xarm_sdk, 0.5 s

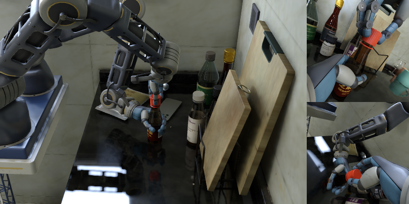R 628 15 173, 0 -1 -100, -17 99 0, 23, tips 13 20 104, 20 55 105, 3 58 105, -10 50 102. L 638 -14 73, 30 -93 -19, -95 -31 -1, 13, tips 13 -26 102, 18 -55 104, 4 -47 104, -10 -54 101. Camera 654 -1010 807, -2 84 -54, 100 3 1
right.set_servo_cartesian([628.3, 14.6, 172.8, -179.7, -0.2, -170.3])
right.set_gripper_position(247)
right.move_thumb(12.6, 20.5, 104.3)
right.move_index(20.1, 55.3, 105.5)
right.move_middle(3.5, 57.8, 105.2)
right.move_ring(-10.2, 49.7, 102.4)
left.set_servo_cartesian([638.3, -14.0, 73.5, -175.8, -78.9, -76.2])
left.set_gripper_position(137)
left.move_thumb(13.2, -25.8, 102.5)
left.move_index(17.7, -55.5, 103.5)
left.move_middle(3.9, -47.4, 103.6)
left.move_ring(-10.0, -54.3, 100.7)

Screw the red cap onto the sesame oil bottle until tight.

right.set_servo_cartesian([629.4, 16.5, 171.5, -179.7, -0.2, -220.7])
right.set_gripper_position(91)
right.move_thumb(18.5, 55.6, 88.2)
right.move_index(16.8, 33.1, 96.4)
right.move_middle(3.7, 44.6, 100.1)
right.move_ring(-10.2, 49.7, 102.5)
left.set_servo_cartesian([638.4, -14.2, 73.5, -175.5, -78.7, -76.4])
left.set_gripper_position(0)
left.move_thumb(15.3, -52.6, 91.6)
left.move_index(16.9, -46.2, 101.1)
left.move_middle(4.1, -39.7, 100.4)
left.move_ring(-9.1, -47.6, 98.2)
